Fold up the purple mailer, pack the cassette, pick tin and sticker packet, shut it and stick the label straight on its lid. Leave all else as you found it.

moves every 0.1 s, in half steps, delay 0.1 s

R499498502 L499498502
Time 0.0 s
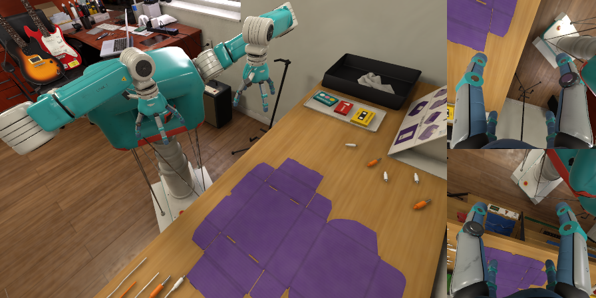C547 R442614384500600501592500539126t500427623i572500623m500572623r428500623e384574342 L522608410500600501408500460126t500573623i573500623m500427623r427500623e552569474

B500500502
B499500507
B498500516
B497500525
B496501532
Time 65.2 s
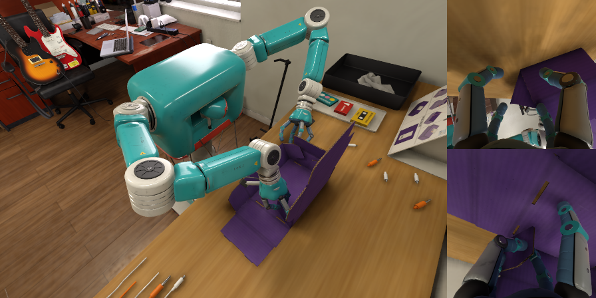C547 R534658331525593475588489545000t500504614i574500622m500513621r452500622e458592312 L561654398469566431595520476075t500545623i544500623m500456623r453500623e592581495

L486502483500498485500r502500500
L502502473r501500501
L512500460
L518498453504502499500r496500503
L519496451505502504500r492500504
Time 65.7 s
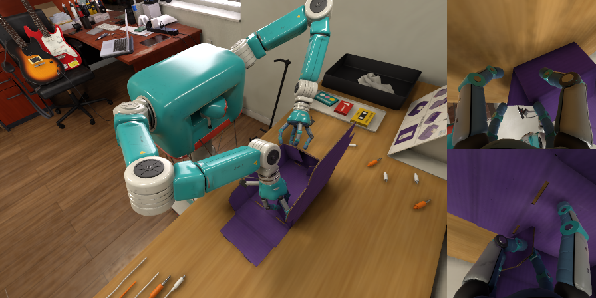C547 R533658331525593474588489545000t500504614i574500622m500513621r453500622e458592311 L562652393476566429597511477076t500545623i544500623m500455623r463500620e586565479

Rr502500502 L520494456506504508500r487500505
Rr503500503 L519494464505504510500r481500506
Rr504500503 L512496474r475500506
Rr505500502 L503498482501500502500r472500505
Rr505500501 Lr468500504
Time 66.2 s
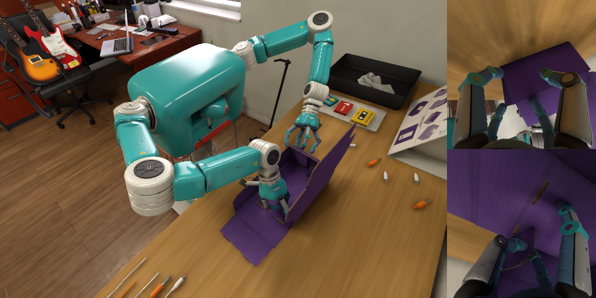C547 R533658331525593474589489545000t500504615i574500622m500513621r453500625e457592311 L565651387470565431595518475077t500545623i544500623m500454623r471500620e593582487

Rr505500499 L500500485m500502500r465500503
Lm500503500r481500498
Lm500503501r492500499
Lm500504501r501500500
Lr506500501
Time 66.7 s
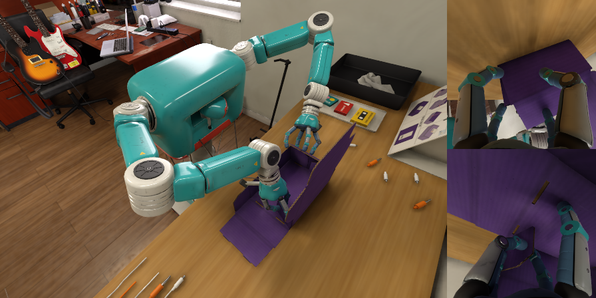C547 R533658331525593474589489545000t500503615i574500622m500513621r455500624e458592311 L564651386469565430595518475078t500545623i544500623m500454623r436500623e593583486

Lm500504500r510500501
Lr513500501
Lr515500500
Lr516500499
Lr515500499
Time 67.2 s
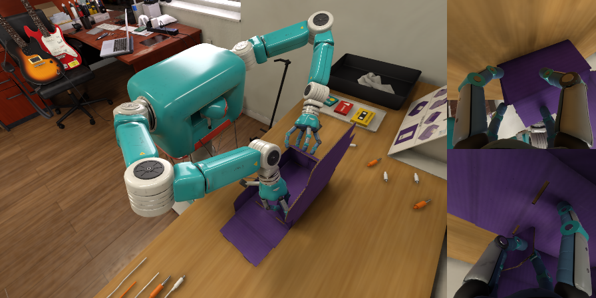C547 R533658331525593474589489545000t500504615i574500622m500513621r455500624e458592311 L564650386469565430595518475076t500545623i544500623m500455624r446500623e593583486

Lm500504499r514500499
Lr512500499
Lr511500500
hold
L502502499r509500500
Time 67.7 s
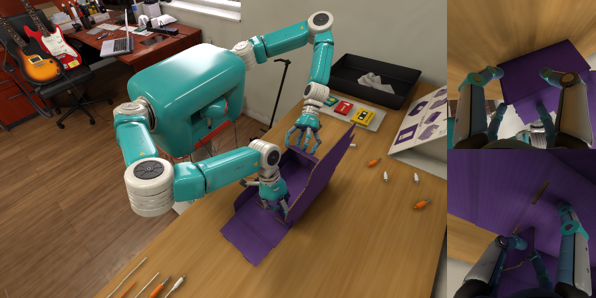C547 R533658331525593474589489545000t500503615i574500622m500513621r455500624e458592311 L564650386469565430595518475076t500545623i544500623m500455623r455500622e593583486

Lr508500500e503512503
Le506528508
Lr507500500e508534515
Le508540515
Le507540512
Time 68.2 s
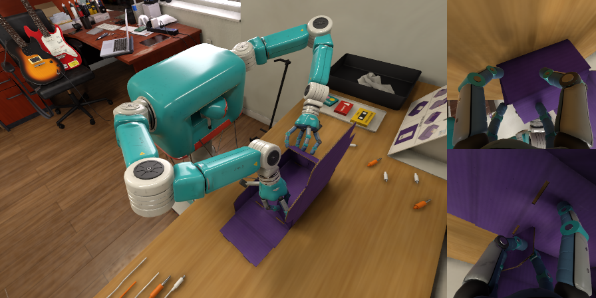C547 R533658331525593474589489545000t500504615i574500622m500513621r455500624e458592311 L564650386469565430595518475076t500545623i544500623m500455623r457500623e594587488

L504502499r506500500e506542514
Lr505500500e506546514
L504500499
hold
L504500499501500498500t500499500i499500500m500503500r506500500
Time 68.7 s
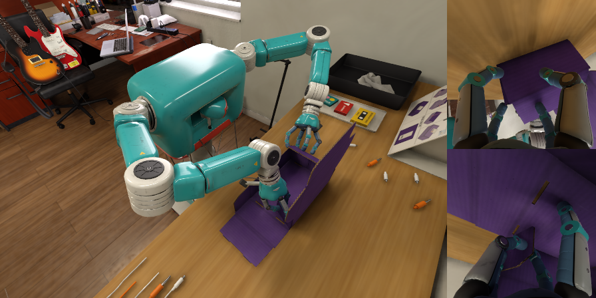C547 R533658331525593474589489545000t500503615i574500622m500513621r455500624e458592311 L564650386469565431595518475076t500545623i544500623m500455623r457500623e596597491

L505500491502500499500t500495500i495500500m500501500r506500500e503576505
L504498478506502500500r505500500e505582489
L499502475509498498500t500495500i495500500m500501500r505500500
L488504478513494491500t500495500i495500500m500501500r505500500
L481512486517492486500t500495500i495500500m500501500r504500501
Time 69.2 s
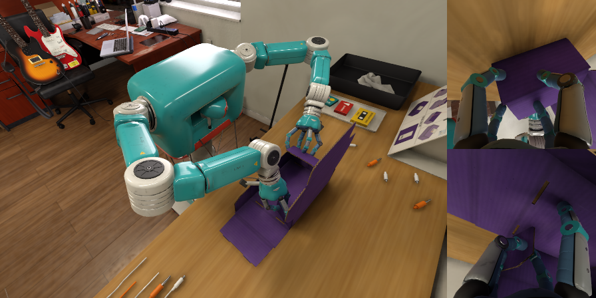C547 R533658331525593474589489545000t500504615i574500622m500513621r455500624e458592311 L564650383470568433595518476073t500540623i540500623m500453623r463500622e596606489

L481516492520490483500t500495500i495500500r504500501
L485518495522490482500t500495500i495500500m500501500r499500500
L488518498522490482500t500495500i495500500r499500500
L489520503523488480500t500494499i491500498m500510500r510500498
L489522503523488480500
